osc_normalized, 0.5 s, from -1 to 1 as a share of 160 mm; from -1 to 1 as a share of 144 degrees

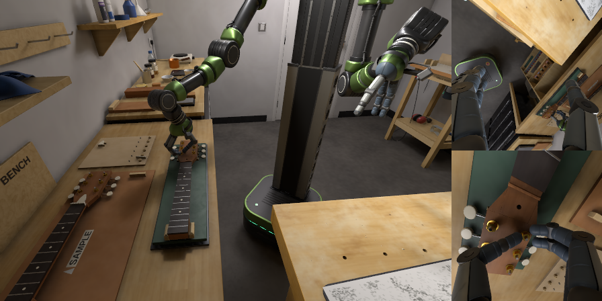R 651 -248 53, 14 -6 -99, 92 -35 15, 12, tips 0 -15 129, 12 13 130, -12 15 131. L 441 323 299, 27 -9 -96, 91 -31 29, 126, tips 0 75 145, 12 -74 147, -12 -74 147. Base. Camera 1137 335 557, -67 -49 -56, -58 81 -2

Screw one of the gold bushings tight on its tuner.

[-0.039, -0.008, -0.005, 0.002, 0.001, 0.432, 0.81, 0.000, 0.000, 0.000, 0.000, 0.000, 0.000, 0.000, 0.000, 0.000, 0.000, 0.000, 0.000, 0.000, 0.000, 0.000, -1.00, 0.000, 0.000, 0.000, 0.000, 0.000, 0.000, 0.000, 0.000, 0.000, 0.000, 0.000, 0.000]
